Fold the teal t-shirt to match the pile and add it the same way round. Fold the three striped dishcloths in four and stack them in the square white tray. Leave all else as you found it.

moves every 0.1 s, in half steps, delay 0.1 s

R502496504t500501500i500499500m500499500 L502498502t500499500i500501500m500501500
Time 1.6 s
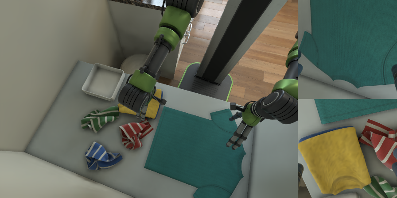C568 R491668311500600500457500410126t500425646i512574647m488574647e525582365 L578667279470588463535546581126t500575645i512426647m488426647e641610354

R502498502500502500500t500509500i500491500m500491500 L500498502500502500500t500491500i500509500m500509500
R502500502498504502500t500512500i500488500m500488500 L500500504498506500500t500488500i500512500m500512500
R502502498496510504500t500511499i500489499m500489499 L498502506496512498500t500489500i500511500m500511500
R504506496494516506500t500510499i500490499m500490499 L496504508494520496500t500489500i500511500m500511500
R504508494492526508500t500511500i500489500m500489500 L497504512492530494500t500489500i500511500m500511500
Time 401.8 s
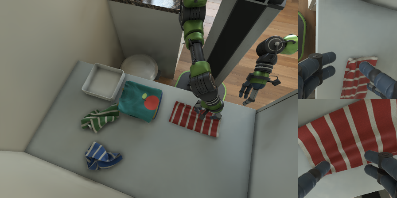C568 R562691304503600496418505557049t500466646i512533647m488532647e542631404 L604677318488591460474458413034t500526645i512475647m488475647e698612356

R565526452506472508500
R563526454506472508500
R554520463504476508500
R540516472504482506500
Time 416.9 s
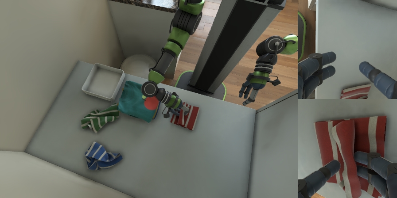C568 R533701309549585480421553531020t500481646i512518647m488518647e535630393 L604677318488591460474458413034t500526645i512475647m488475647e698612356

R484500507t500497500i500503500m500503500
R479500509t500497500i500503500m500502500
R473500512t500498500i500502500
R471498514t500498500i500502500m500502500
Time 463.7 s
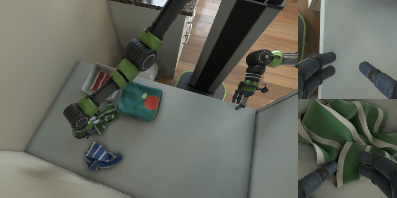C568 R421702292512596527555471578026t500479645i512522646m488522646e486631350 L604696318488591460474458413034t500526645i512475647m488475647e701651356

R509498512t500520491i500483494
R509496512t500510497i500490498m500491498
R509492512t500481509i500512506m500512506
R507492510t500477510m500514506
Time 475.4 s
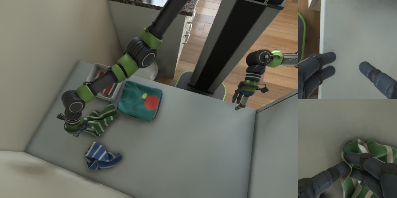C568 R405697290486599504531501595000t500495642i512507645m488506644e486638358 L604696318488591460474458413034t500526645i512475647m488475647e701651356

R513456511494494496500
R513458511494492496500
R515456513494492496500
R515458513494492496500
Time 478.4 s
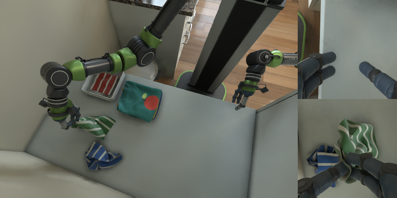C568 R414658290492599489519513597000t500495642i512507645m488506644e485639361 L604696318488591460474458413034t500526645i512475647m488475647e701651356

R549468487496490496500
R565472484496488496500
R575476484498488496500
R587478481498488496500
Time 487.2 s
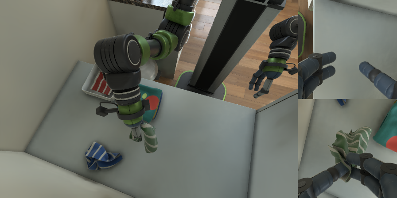C568 R485620275502599486484514598000t500495642i512507645m488506644e517617361 L604655318488591460474458413034t500526645i512475647m488475647e701610356

R508500508 L465502490508502502500
R513500509500498500500 L449502483510502503500
R517500511 L439502478512504503500
R519500511 L430502470512504505500
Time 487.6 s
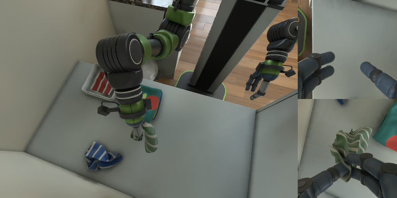C568 R487620276502599486483514598000t500495642i512507645m488506644e518617362 L599656316487592463474461412037t500528645i512473647m488473647e697613362

R519500511500498500500 L428502466514504505500
R519500509 L428504464514502505500
R519498509500498500500 L430504464514502505500
R521500511500498500500 L430506462514504507500
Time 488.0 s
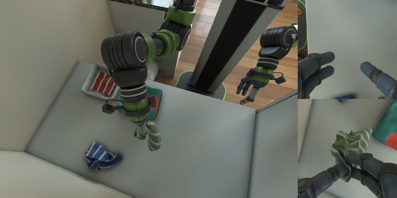C568 R489620277502599486482514597000t500495642i512507645m488506644e519618363 L588656312485594470473467409038t500528645i512473647m488473647e684620368

R521500511 L432508460517504511500
R521500511500498500500 L433508458517506515500
R521498511500498500500 L433510456517506521500
R521498511 L433510454517506523500
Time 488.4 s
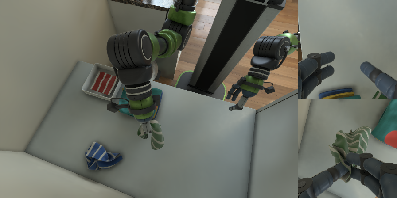C568 R492620279503599486481514597000t500495642i512507645m488506644e521619364 L577658306480596479473474407038t500528645i512473647m488473647e670625369

R521498511500498500500 L433512450517506525500
R521500511 L435514450519506525500
R521500511500498500500 L437514448519506525500
R521500511500498500500 L441514449519504525500
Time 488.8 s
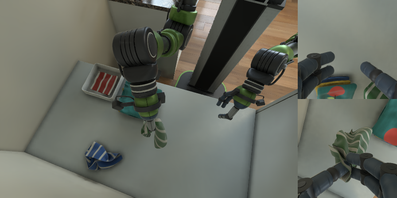C568 R495620280503599486480514597000t500495642i512507645m488506644e522620365 L566660298468594489473480406038t500528645i512473647m488473647e660628368

R521500511 L445514451517504525500
R521500511500498500500 L449514453517504525500
R521500511500498500500 L453514455518504527500
R521498511 L457512454520504529500
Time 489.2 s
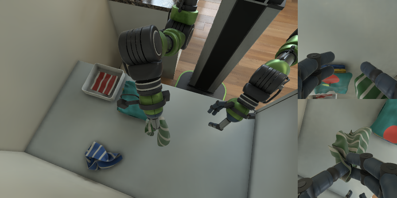C568 R498621281503599486480514597000t500495642i512507645m488506644e524621367 L557662291456590500472486405038t500528645i512473647m488473647e651630364

R521498511500498500500 L459512456520502531500
R521500511 L464510458520502533500
R521500511500496500500 L466510458520502533500
R521500511 L468510460518502533500
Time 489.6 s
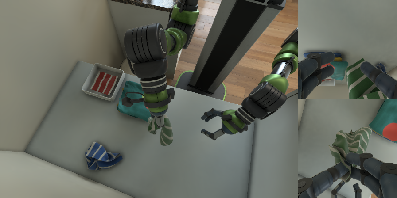C568 R501621283503599486479514597000t500495642i512507645m488506644e525622368 L550664284442581510472492404038t500528645i512473647m488473647e644631359

R521498511 L470508464518502531500
R519500511 L474508467516500527500
R515500509 L480506473515500523500
R512500507 L487504481511500517500
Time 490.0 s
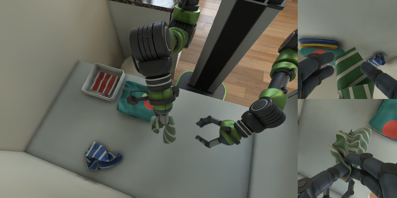C568 R504621284503599486477514596000t500495642i512507645m488506644e526623369 L544666278430569519472497404038t500528645i512473647m488473647e640631354

R508498506 L493502486507500514500
R506498504500498500500
L500500498502500504500
L500498500
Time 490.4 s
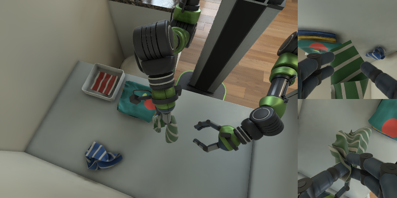C568 R505621285503599486477514596000t500495642i512507645m488506644e527623370 L542666275425562522472500404038t500528645i512473647m488473647e639631351

hold
R500498502
hold
hold
hold
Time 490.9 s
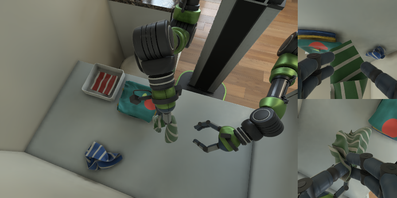C568 R506621285503599486476514596000t500495642i512507645m488506644e527623370 L542666275424561523472500404038t500528645i512473647m488473647e638631351

L502498504
hold
hold
hold
L502498502
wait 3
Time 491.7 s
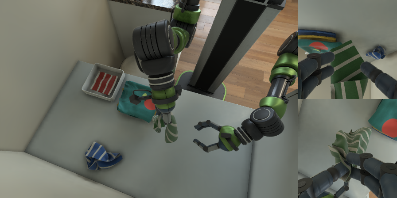C568 R505621285503599486476514596000t500495642i512507645m488506644e527623370 L542666275424561523472500404038t500528645i512473647m488473647e638631351

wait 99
R500500498500502500500 L500498502500496502500t500499500i500501500m500502500
R498502492500504500500 L496498502500490504500t500496499i500504499m500505499
R493506482500508500500 L492500504500478506500t500499500i500501500m500501500
R489512475500512500500 L488500505499468510500t500499500i500501500
R484516469500514500500 L482502505499460512500m500499500
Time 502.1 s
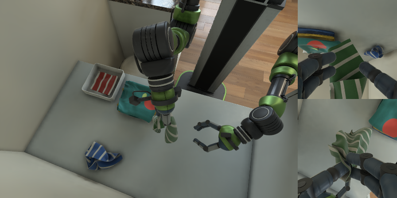C568 R505621283503599487478514597000t500495642i512507645m488506644e527623369 L542666275423560519476500403033t500526645i512475646m488476647e639631353

R484520467500516500500 L480502505499456514500
R484520465498516500500 L476498503499454514500
R484522465498516500500 L474498506499454514500
R484524465498516500500 L470496504499454516500
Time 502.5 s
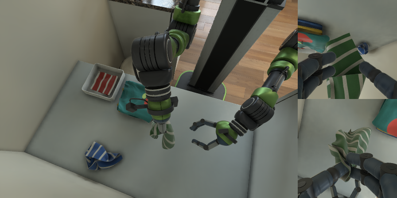C568 R502624278502599487486514598000t500495642i512507645m488506644e526622367 L539667275417556501498499400034t500526645i512475647m488475647e643631357

R484524467500516500500 L468498504499454516500
R486526469500516502500 L468498502497452516500
R486528471500516502500 L466498502495452516500
R488530471498516502500 L464498500493452514500
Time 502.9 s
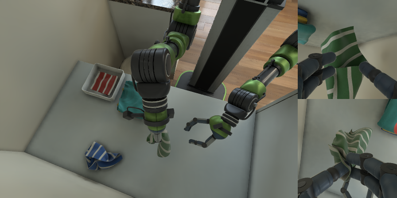C568 R500628273501599486494514599000t500495642i512507645m488506644e526621365 L534667275415550481522500403034t500526645i512475647m488475647e644631358

R488530471498514500500 L462498498493452514500
R490532473498514500500 L458500498493452512500
R490534473500514500500 L456502497491452513500
R491534475500514500500 L454504499491452513500
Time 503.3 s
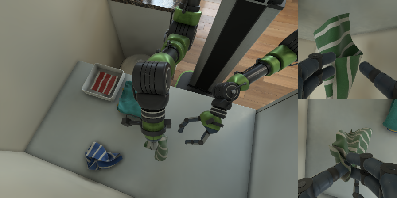C568 R498633268500599486502514599000t500495642i512507645m488506644e526621364 L528667274420543458546500411034t500526645i512475647m488475647e640631355

R491534477500512500500 L456504499493454512500
R493528484498510500500 L464504498495464510500
R495522490498508500500 L472502500496474506500
L484500501498484502500
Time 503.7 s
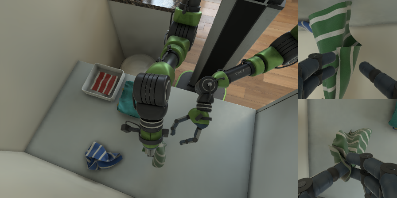C568 R496639264499599487509514599000t500495642i512507645m488506644e527620363 L522668273430536438566500425034t500526645i512475647m488475647e628630351

hold
R502500500
hold
hold
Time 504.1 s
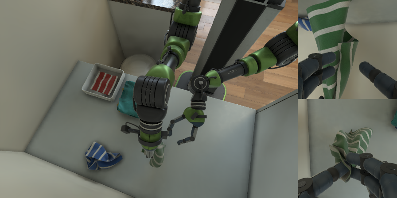C568 R496640263499599486511514598000t500495642i512507645m488506644e527620363 L520668273434535433571500430034t500526645i512475647m488475647e623629350

L502500500
hold
hold
R504498502
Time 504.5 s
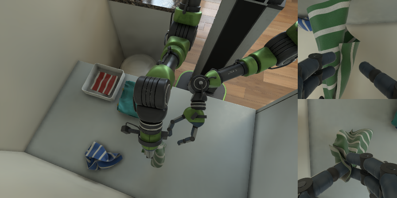C568 R496640263499599486511514598000t500495642i512507645m488506644e527620363 L520668273434535433571500430034t500526645i512475647m488475647e623629350

L504498500
hold
hold
hold
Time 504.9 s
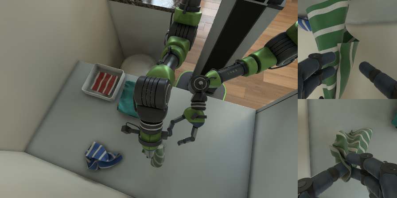C568 R496640263499599486511514598000t500495642i512507645m488506644e527620363 L520668273434535433571500430034t500526645i512475647m488475647e623629350

hold
hold
hold
hold
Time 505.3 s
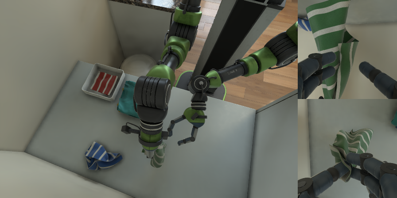C568 R496640263499599486511514598000t500495642i512507645m488506644e527620363 L520668273434535433571500430034t500526645i512475647m488475647e624629350

hold
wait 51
L496502500t500499500i500501500m500501500
L492504498
L484506495
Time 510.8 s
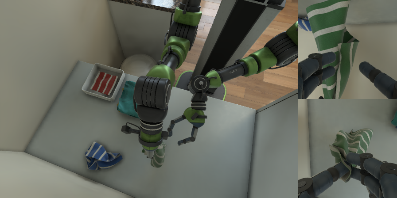C568 R496640263499599486511514598000t500495642i512507645m488506644e527620363 L520668273434535433571500430033t500526645i512475647m488475647e623629350

L479506491
L475508487
L475508485
L475508483
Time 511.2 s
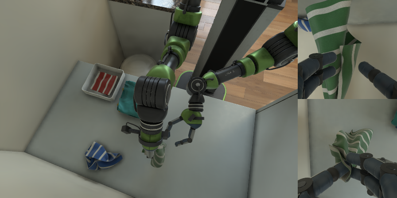C568 R496640263499599486511514598000t500495642i512507645m488506644e527620363 L517670271434535433571500430032t500525645i512476647m488476647e620628349

L475506483
L477504481
L477502479
L479500479
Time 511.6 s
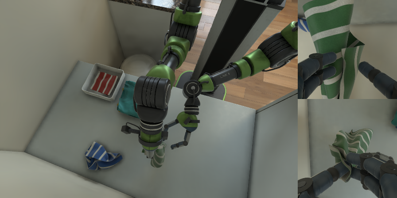C568 R496640263499599486511514598000t500495642i512507645m488506644e527620363 L512671269434535433571500430032t500525645i512476647m488476647e615626347

L479500479
L483498481
L487500485m500501500
L491498486t500496499i500503499m500503499
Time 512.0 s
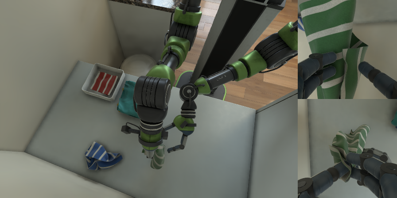C568 R496640263499599486511514598000t500495642i512507645m488506644e527620363 L509671265434535433571500430032t500525645i512476647m488476647e610624344

L495498488t500497500i500503500m500503500
L497498488t500495499i500504499m500504499
L499498488t500488496i500510497m500510497
L499498488t500499500i500501500m500501500
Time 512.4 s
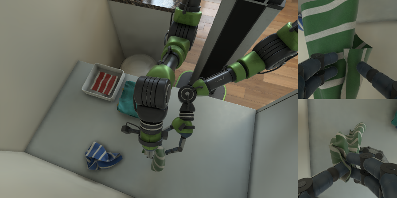C568 R496640263499599486511514598000t500495642i512507645m488506644e527620363 L507671263434535433571500430026t500522645i512479646m488479646e608623343

L501498490t500492497i500507498m500507498
Lt500504503i500498502m500498502
Lt500497500i500503500m500503500
Lt500505503i500497502m500497502
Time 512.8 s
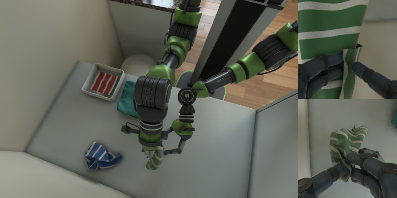C568 R496640263499599486511514598000t500495642i512507645m488506644e527620363 L507671261434535433571500430013t500515643i512485645m488485645e607623342

hold
Lt500504501m500497501
hold
L502498500
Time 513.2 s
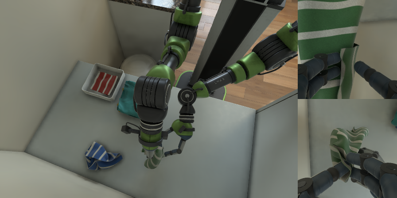C568 R496640263499599486511514598000t500495642i512507645m488506644e527620363 L507671261434535433571500430020t500519646i512482647m488482647e607623342

hold
hold
hold
hold
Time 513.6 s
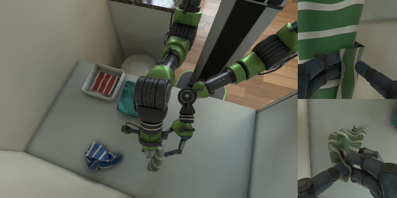C568 R496640263499599486511514598000t500495642i512507645m488506644e527620363 L507671261434535433571500430021t500520645i512482647m488482647e607623342

hold
hold
hold
hold
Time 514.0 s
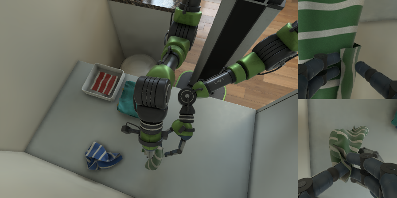C568 R496640263499599486511514598000t500495642i512507645m488506644e527620363 L507671261434535433571500430021t500520645i512482647m488482647e607623342

hold
hold
hold
hold
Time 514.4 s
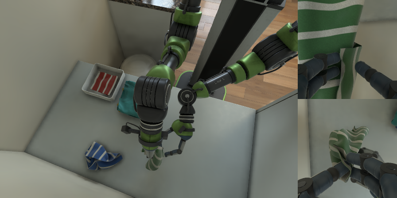C568 R496640263499599486511514598000t500495642i512507645m488506644e527620363 L507671261434535433571500430021t500520645i512482647m488482647e607623342

Rt500520488
hold
hold
hold
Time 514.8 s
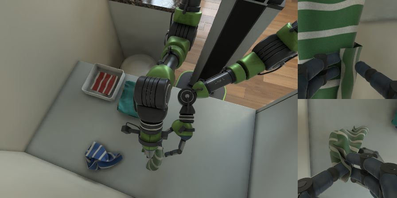C568 R496640263499599486511514598000t500495642i512507645m488506644e527620363 L507671261434535433571500430021t500520645i512482647m488482647e607623342

hold
hold
hold
hold
hold
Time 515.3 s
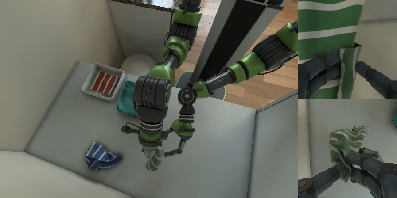C568 R496640263499599486511514598000t500495642i512507645m488506644e527620363 L507671261434535433571500430021t500520645i512482647m488482647e607623342

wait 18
L500500498
L498502496t500499500
L496502492
L495502490t500500501i500501500m500501500
L493502490t500496499i500504499m500504499
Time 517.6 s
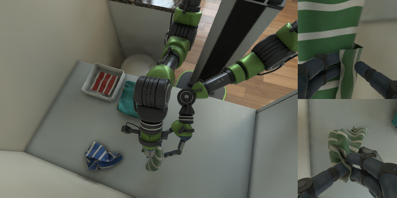C568 R496640263499599486511514598000t500495642i512507645m488506644e527620363 L507672260434535433571500430020t500519645i512482647m488482647e606622341

L494502492t500497500i500503500m500503500
L494502494t500493498i500505499m500505499
Lt500500501i500499500m500500501
L498500500t500501500i500499500m500500501
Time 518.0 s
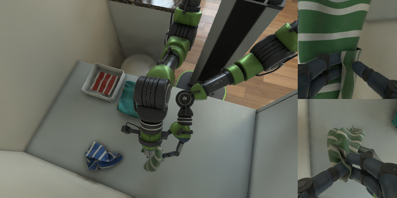C568 R496640263499599486511514598000t500495642i512507645m488506644e527620363 L505672259434535433571500430012t500514645i512486646m488486646e604621340

Lm500499500
hold
hold
hold
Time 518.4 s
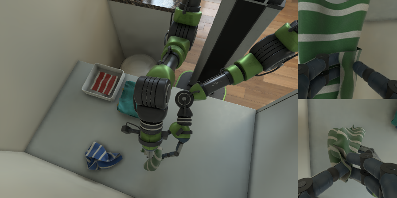C568 R496640263499599486511514598000t500495642i512507645m488506644e527620363 L505672259434535433571500430015t500516645i512485646m488485646e603621340

hold
hold
hold
L504496502
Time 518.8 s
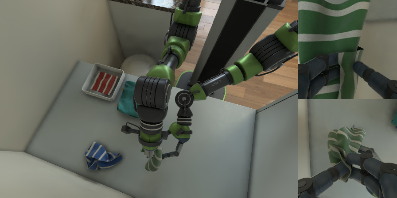C568 R496640263499599486511514598000t500495642i512507645m488506644e527620363 L505673259434535433571500430015t500516645i512485646m488485646e603621340

hold
Lt500496499i500503499m500503499
Lt500493497i500505498m500506498
Lt500499500i500501500m500501500
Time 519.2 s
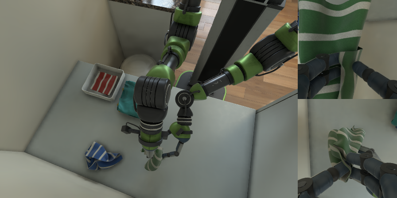C568 R496640263499599486511514598000t500495642i512507645m488506644e527620363 L505672259434535433571500430012t500515645i512486646m488486646e603621340

Lt500498500i500502500m500502500
Lt500498500i500502500m500502500
Lt500498499
Lt500499500i500501500m500501500
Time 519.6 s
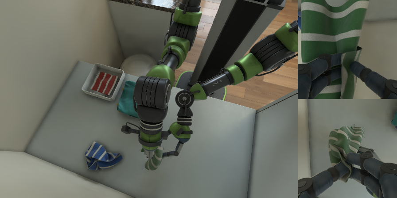C568 R496640263499599486511514598000t500495642i512507645m488506644e527620363 L505672259434535433571500430006t500511644i512489645m488489646e603621340

Lt500501501
Lt500502501i500499501m500499501
hold
hold
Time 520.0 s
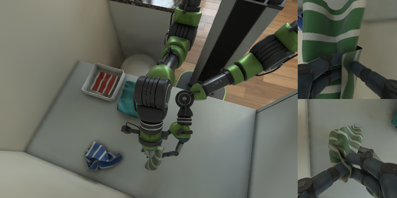C568 R496640263499599486511514598000t500495642i512507645m488506644e527620363 L505672259434535433571500430007t500512644i512488646m488489646e603621340

hold
hold
hold
Lt500501501
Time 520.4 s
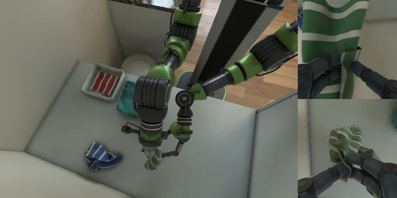C568 R496640263499599486511514598000t500495642i512507645m488506644e527620363 L505672259434535433571500430008t500513645i512488646m488488646e603621340

hold
hold
hold
Lt500499500
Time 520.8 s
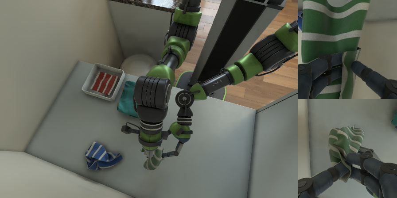C568 R496640263499599486511514598000t500495642i512507645m488506644e527620363 L505672259434535433571500430009t500514645i512488646m488488646e603621340

hold
hold
hold
hold
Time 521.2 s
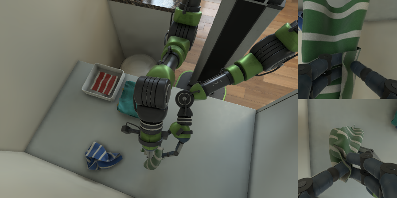C568 R496640263499599486511514598000t500495642i512507645m488506644e527620363 L505672259434535433571500430008t500513645i512488646m488488646e603621340

hold
hold
hold
hold
hold
hold
Ri500481490
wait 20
L504498502
Lt500496500i500503500m500504500
L506496502t500495500i500504500m500505500
